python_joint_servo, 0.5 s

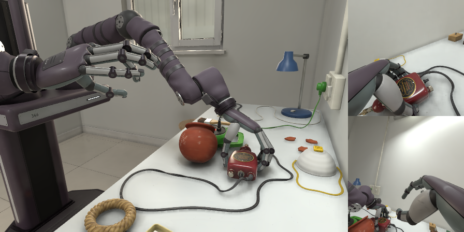R joints 61 36 42 102 83 42 -118, 638 -234 259, 46 69 -56, 74 6 67, 60, tips 19 25 140, 21 69 141, 4 131 139, -14 128 132, -31 114 116. L joints -16 78 -10 59 -45 7 63, 837 -22 25, 6 -31 -95, -100 -7 -4, 69, tips 15 -1 140, 21 -85 140, 4 -84 140, -13 -81 136, -28 -81 121. Torso joints 528. Camera 933 -600 341, -44 85 -30, 89 45 -3
right.servo_j([1.059, 0.624, 0.739, 1.784, 1.446, 0.728, -2.058])
right.gripper.move(0.060)
right.move_thumb(0.019, 0.025, 0.140)
right.move_index(0.021, 0.069, 0.141)
right.move_middle(0.004, 0.131, 0.139)
right.move_ring(-0.014, 0.128, 0.132)
right.move_little(-0.031, 0.114, 0.116)
left.servo_j([-0.287, 1.360, -0.170, 1.032, -0.780, 0.124, 1.101])
left.gripper.move(0.069)
left.move_thumb(0.015, -0.001, 0.140)
left.move_index(0.021, -0.085, 0.140)
left.move_middle(0.004, -0.084, 0.140)
left.move_ring(-0.013, -0.081, 0.136)
left.move_little(-0.028, -0.081, 0.121)
torso.move(0.528)

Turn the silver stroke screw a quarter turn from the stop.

right.servo_j([0.991, 0.725, 0.739, 1.722, 1.468, 0.691, -2.044])
right.move_thumb(0.019, 0.024, 0.140)
right.move_little(-0.032, 0.118, 0.114)
left.servo_j([-0.161, 1.203, 0.084, 1.127, -0.869, 0.197, 0.978])
left.gripper.move(0.054)
left.move_thumb(0.016, -0.029, 0.138)
left.move_index(0.021, -0.068, 0.138)
left.move_middle(0.004, -0.074, 0.138)
left.move_ring(-0.012, -0.078, 0.135)
